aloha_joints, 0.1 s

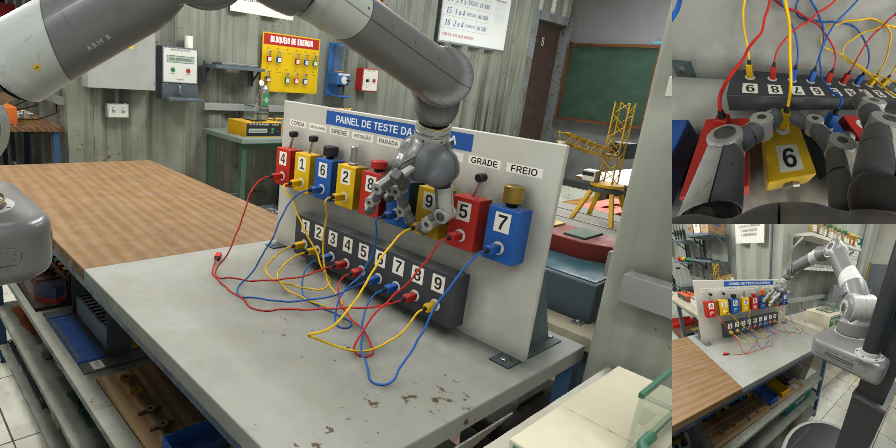R joints 43 50 34 70 -25 65 -132, 755 -203 216, 28 25 -93, -14 97 22, 7, tips 0 -13 175, 30 95 176, 0 17 177, -30 96 176. Torso joints 838. Base. Camera -18 -828 467, 65 71 -27, 75 -65 9
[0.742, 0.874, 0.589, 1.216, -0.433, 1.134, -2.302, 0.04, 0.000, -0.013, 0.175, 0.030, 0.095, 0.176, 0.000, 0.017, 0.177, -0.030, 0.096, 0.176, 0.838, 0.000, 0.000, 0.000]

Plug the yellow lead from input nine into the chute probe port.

[0.736, 0.878, 0.590, 1.202, -0.432, 1.130, -2.298, 0.00, 0.000, 0.017, 0.158, 0.030, 0.095, 0.176, 0.000, -0.030, 0.148, -0.030, 0.096, 0.176, 0.839, 0.000, 0.000, 0.001]
